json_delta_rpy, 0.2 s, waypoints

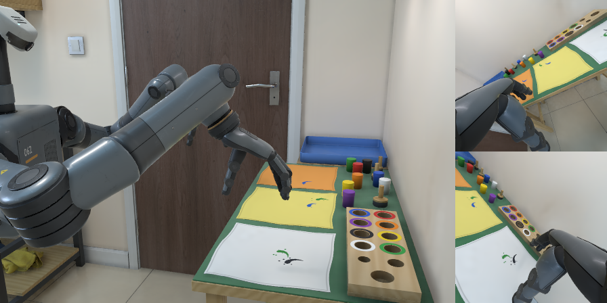R 607 -136 926, 0 0 -100, 100 -2 0, 96, tips 17 -10 123, 29 104 124, 6 105 125, -18 104 121. L 500 330 911, -1 0 -100, -100 4 1, 96, tips 17 10 123, 29 -104 124, 6 -104 125, -18 -104 121. Base. Camera 539 -932 1220, 2 97 -26, 100 -2 -1

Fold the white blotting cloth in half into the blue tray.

{"right": {"position": {"x": 2.4, "y": -5.5, "z": -7.2}, "rotation": {"roll": 0.1, "pitch": 0.0, "yaw": 1.0}, "grip": 0.99, "thumb": {"thumb_x": 0.0, "thumb_y": 2.0, "thumb_z": 1.0}, "index": {"index_x": 0.0, "index_y": -2.0, "index_z": 1.0}, "middle": {"middle_x": 0.0, "middle_y": -2.3, "middle_z": 0.0}, "ring": {"ring_x": -0.2, "ring_y": -1.4, "ring_z": 0.0}}, "left": {"position": {"x": 19.8, "y": -37.3, "z": -5.2}, "rotation": {"roll": 0.0, "pitch": 0.0, "yaw": -2.5}, "thumb": {"thumb_x": -0.1, "thumb_y": -0.8, "thumb_z": 0.3}, "index": {"index_x": 0.0, "index_y": 2.0, "index_z": 1.0}, "middle": {"middle_x": 0.0, "middle_y": 2.1, "middle_z": 0.0}, "ring": {"ring_x": -0.1, "ring_y": 2.4, "ring_z": -0.1}}}
